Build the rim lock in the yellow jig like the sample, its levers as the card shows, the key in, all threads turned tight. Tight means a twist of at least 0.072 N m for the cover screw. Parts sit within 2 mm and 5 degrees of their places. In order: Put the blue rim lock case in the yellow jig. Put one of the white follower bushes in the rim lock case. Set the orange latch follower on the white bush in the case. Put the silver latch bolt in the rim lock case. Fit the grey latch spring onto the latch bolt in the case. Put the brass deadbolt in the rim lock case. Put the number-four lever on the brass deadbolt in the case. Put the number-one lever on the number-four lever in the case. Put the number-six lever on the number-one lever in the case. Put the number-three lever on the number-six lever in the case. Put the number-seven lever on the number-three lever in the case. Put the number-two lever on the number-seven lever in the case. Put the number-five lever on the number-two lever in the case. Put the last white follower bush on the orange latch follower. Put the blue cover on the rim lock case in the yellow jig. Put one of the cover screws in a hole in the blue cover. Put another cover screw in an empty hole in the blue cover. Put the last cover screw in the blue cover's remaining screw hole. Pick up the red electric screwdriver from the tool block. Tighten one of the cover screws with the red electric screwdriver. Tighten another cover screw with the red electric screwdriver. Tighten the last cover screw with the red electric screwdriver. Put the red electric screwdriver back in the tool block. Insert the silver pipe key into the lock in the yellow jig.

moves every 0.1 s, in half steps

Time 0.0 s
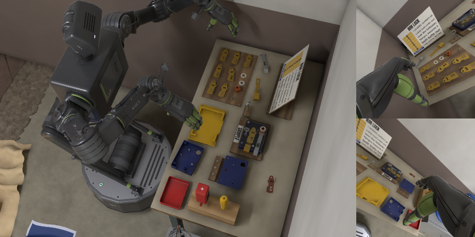C562 R478860443499600500595501468096t515488623i521606624m504606625r487607622l472604602e412796388 L519887562500600501405500532096t515512623i521394624m504394625r487393622l472396602e449891597

R497498500 L497498500
R496492498 L497492500
R497478497e500482500 L497478497e500480500
R499462498e500464500 L497460497e500464500
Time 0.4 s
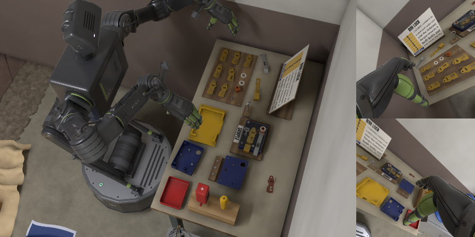C562 R478857442499600500595501468096t515488623i521606624m504606625r487607622l472604602e412795388 L519884562500600501405500532096t515512623i521394624m504394625r487393622l472396602e449889597

R499452498e500456500 L499450498e503456500
R496454498e500458500 L497452500e503458500
R496458498e500460500 L497458500e497460500
R497472500e503466500 L497472500e494470500
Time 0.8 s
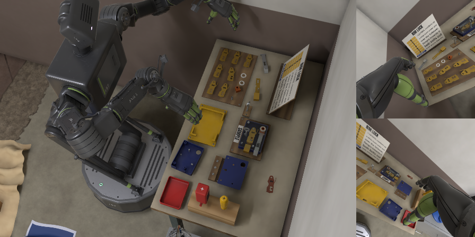C562 R478847442499600500595501468096t515488623i521606624m504606625r487607622l472604602e411785388 L519875562500600501405500532096t515512623i521394624m504394625r487393622l472396602e450879598

Re504484502
hold
R496500498
hold
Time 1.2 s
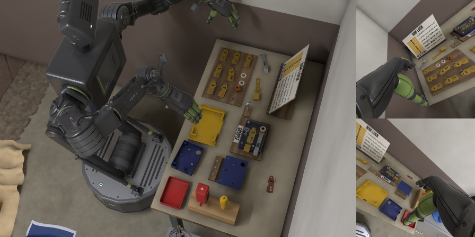C562 R478847443499600500595501468096t515488623i521606624m504606625r487607622l472604602e412783388 L519875562500600501405500532096t515512623i521394624m504394625r487393622l472396602e449878597

hold
B502499500
B512494499
B525487498
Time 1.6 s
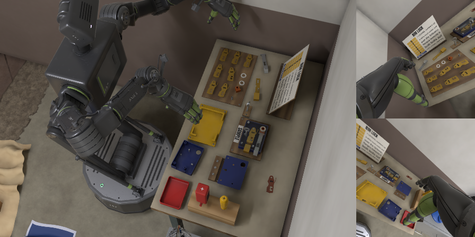C562 R479846441500600500595500468096t515488623i521606624m504606625r487607622l472604602e413783386 L521874560501600500405501532096t515512623i521394624m504394625r487393622l472396602e451878596

L505498490 B536481497
B540479497
B537481497
B526486498
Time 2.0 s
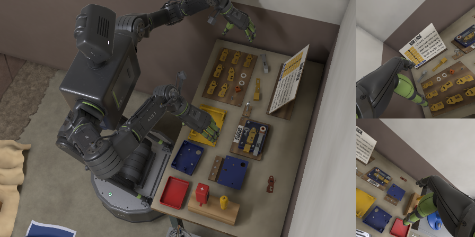C562 R494848423498600501594502467096t515488623i521606624m504606625r487607622l472604602e424784372 L537875543500600501406499533096t515512623i521394624m504394625r487393622l472396602e464878582

B511494499
hold
hold
L498498504
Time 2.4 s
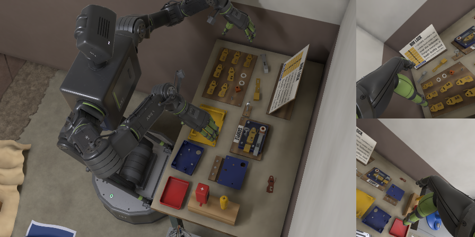C562 R491846426500600500595500467096t515488623i521606624m504606625r487607622l472604602e426783370 L534874545501600500406501533096t515512623i521394624m504394625r487393622l472396602e466878580

hold
hold
hold
hold
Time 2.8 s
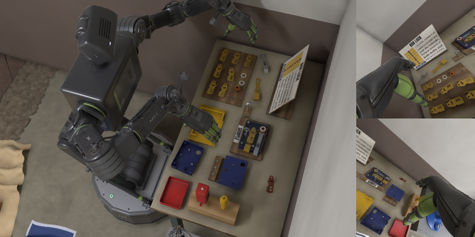C562 R494848424499600500594501467096t515488623i521606624m504606625r487607622l472604602e426783370 L537875543500600501406500533096t515512623i521394624m504394625r487393622l472396602e467878580

hold
hold
hold
Li499500500m500505500r500501500
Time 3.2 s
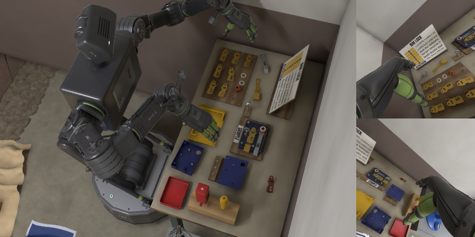C562 R493847425499600500594501467096t515488623i521606624m504606625r487607622l472604602e427783370 L536874544500600501406500533096t515512623i521394624m504394625r487393622l472396602e466878580

Li497500500m500529496r500518501l500505503
Li495500500m501554477r501547490l503533506
Li495500500m502553460r502563461l507560489
Lm502532455r502545449l507558460
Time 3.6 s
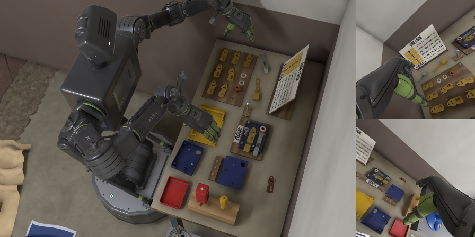C562 R493847424499600500594501467096t515488623i521606624m504606625r487607622l472604602e427783370 L536874543500600501406500533077t515512623i517395624m505446604r488441611l476430608e466878580

Lr502519456l502531454
Lm500501489l501506469
Lm500501496l501499491
Lr500500498l501500496
hold
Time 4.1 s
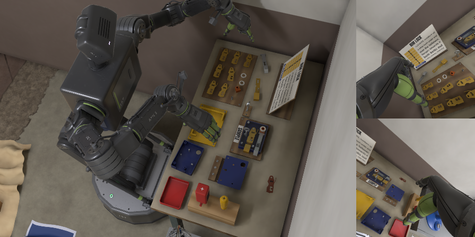C562 R493847424499600500594501467096t515488623i521606624m504606625r487607622l472604602e427783370 L536874543500600501406500533072t515512623i515395624m506456575r490460566l479461561e466878580

hold
hold
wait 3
R485514508 L501516483500512500500t500498501i500504501
R472532517500502500500 L505536466500524500500t500488502i500517499
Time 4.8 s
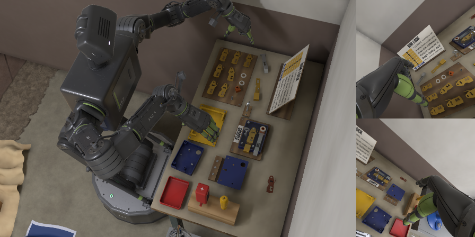C562 R491850426499600500594501467096t515488623i521606624m504606625r487607622l472604602e427783370 L537877541500600501408500539069t515511623i515397624m506457574r490460566l479461560e466878579

R469556519500504500500 L505558464500530500500t500488501i500517497
R470576518500504500500 L504572468502536499500t500487501i500514493
R475588517500504500500e544518517 L503580470499538498500t500492500i501513484
R476592515500504500500e552522523 L502582475499538498500i501511487
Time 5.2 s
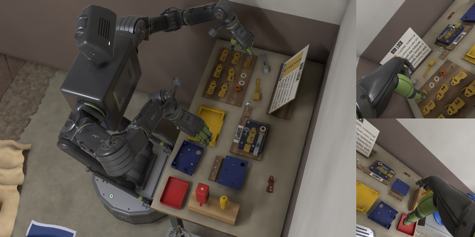C562 R486867429499600500593501464096t515488623i521606624m504606625r487607622l472604602e434786373 L539894534500600501422500562042t515496626i516421613m506457574r490460566l479461560e463884576

R478592514502504499500e558534524 L502582477500536500500t500500497i501510491
R479594513500504497500e564544524 L503582479502536499500t500496494i501508498
R481594511499504498500e566552524 L501582480500538497500t501490486
R481594509500504500500e563562527 L500582482499538498500t500488484
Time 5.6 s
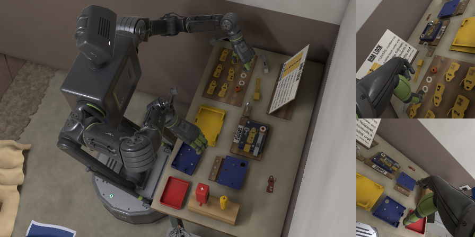C562 R481888432499600500592501461096t515488623i521606624m504606625r487607622l472604602e448795379 L540913530500600501443499582030t516488616i517430608m506457574r490460566l479461560e461888573

R482594510500504500500e559568525 L500578484500536500500t500490487
R484592509500504500500e554580522 L501572486502532499500t501491494
R484592509499504498500e545608503 L499560487500526497500t500496500
R484592509499504498500e532630491 L499540490499520498500t500499500i501504498m500500499r500500499l500499499
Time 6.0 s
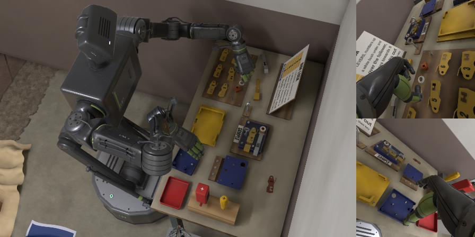C562 R478909435499600499591500458096t515488623i521606624m504606625r487607622l472604602e459814383 L540928527501600501463500593020t516479608i517431608m506457574r490460566l479461560e462891569

R486584505500504500500e516616494 L498518494500510500500i500500499m500499500r500501500
R487572503500504500500e505596493 Lt501498498i500500499m500500501r500501500e502502496
R490552504e499572496 Lt501493498i500503499m500500499r500500499l500500499
R493536501e495554497 Lt501496500i500499501m500501500r500499500l500500501
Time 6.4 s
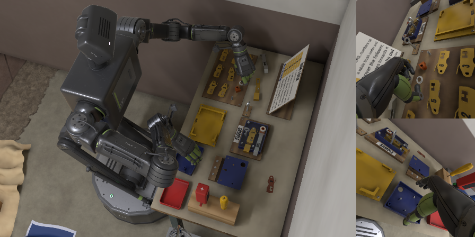C562 R476923436499600499590501456096t515488623i521606624m504606625r487607622l472604602e461836382 L540930527501600501465499594016t517476606i517433606m506457574r490460565l479461559e463891568

R496518498 L497498500t500497499i500502500m500500499r500499499l501500500
R497504500 Lt500501500i500497501m500500501r500500501l500500501
Lt500501500
hold
hold
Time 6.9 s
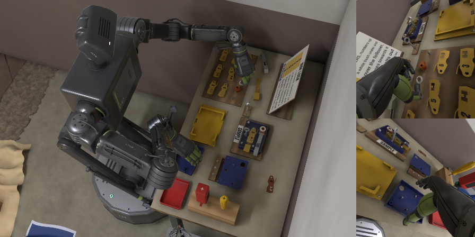C562 R476925436499600499590500456096t515488623i521606624m504606625r487607622l472604602e461840381 L540930527501600501465499594017t517476606i517430608m506457574r490460566l478461560e463892568

hold
R497496497
L496494498
hold
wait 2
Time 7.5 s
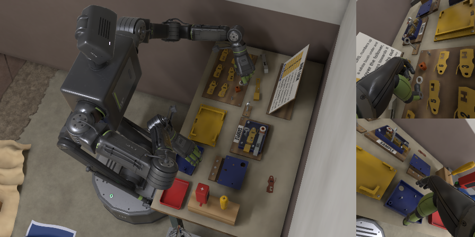C562 R476925435499600499590500456096t515488623i521606624m504606625r487607622l472604602e461840381 L540929527501600501465499594017t517476606i517430608m506457574r490460566l478461560e462892568

R499516498500502500500e493528495
R500534497e488546489 L499498498
R500538497e490542495
R499532498
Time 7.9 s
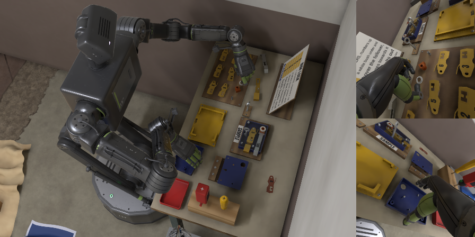C562 R477931435499600499590501456096t515488623i521606624m504606625r487607622l472604602e459847380 L540930527501600501465499594017t517476606i517430608m506457574r490460566l478461560e463891568

R499518498
hold
hold
Rt500505501i500495501m500495500r500495500l500497502
hold
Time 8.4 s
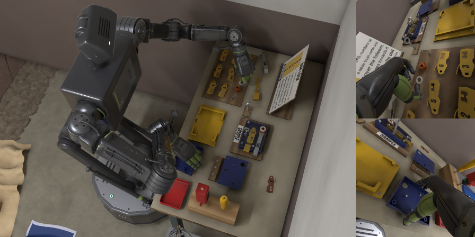C562 R477933435499600499590501456096t515489623i521605625m504605625r487606622l472604603e459849380 L540930527501600501465499594017t517476606i517430608m506457574r490460566l478461560e463891568

Ri500493501m500495500r500495500l500497502
Ri500499501m500495500r500495500l500496502
Rm500495500r500495500
Rt500509502i500495501m500499500r500498500l500495502
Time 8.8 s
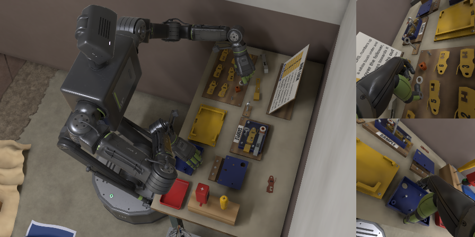C562 R477933435499600499590501456096t515491624i521603625m504600625r487600621l472599605e459849380 L540930527501600501465499594017t517476606i517430608m506457574r490460566l478461560e463891568

Rt500524503i499485502m500497500r500498500
Rt501539502i499480502m500493501r500496501
R497496500t501544500i499478502m500491500r500495501
R497486500
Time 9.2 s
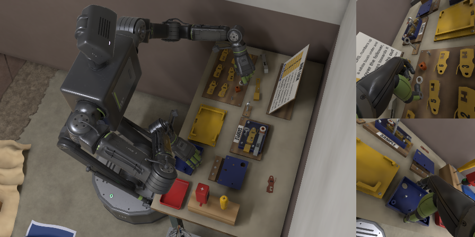C562 R477933435499600499590501456091t515494624i521600626m504600625r487600622l472595606e459849380 L540930527501600501465499594017t517476606i517430608m506457574r490460566l478461560e463891568

R501472502t501540500i500479502m500490500
R508462515t500537500
R516458531500498500500t500535501i500479503m500490501
R527458549500496500500t499534501i500480503r501495501e518496530
